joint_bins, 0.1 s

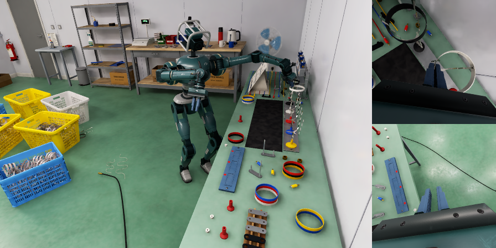R joints 107 30 -97 67 73 -96 83, 630 -286 274, 30 -40 -87, -77 -64 2, 15. L joints 112 56 -114 62 73 -94 91, 523 583 222, -3 50 -87, 100 -1 -4, 3. Torso joints 361. Base. Camera 1835 -843 887, -82 33 -47, 41 91 -6

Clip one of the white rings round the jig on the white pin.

128 128 128 128 128 128 128 35 131 135 128 139 126 128 127 0 128 128 128 128
